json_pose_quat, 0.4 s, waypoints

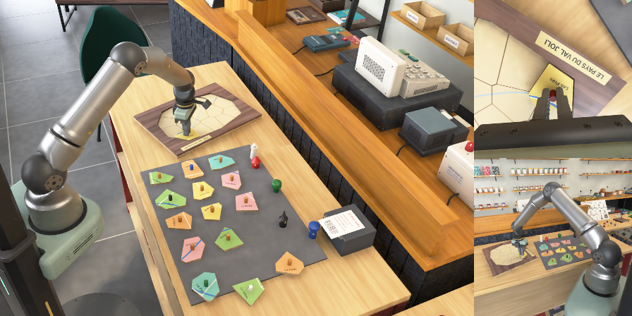R 625 -49 35, 0 0 -100, -96 -26 0, 10. Base. Camera -535 -923 1134, 66 37 -65, 50 -87 1
{"arm": {"position": [0.625, -0.049, 0.035], "rotation": [0.001, -0.795, 0.607, 0.002], "gripper": 0.010}, "base": [0.000, 0.000, 0.000]}

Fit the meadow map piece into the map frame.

{"arm": {"position": [0.624, -0.050, 0.033], "gripper": 0.000}}
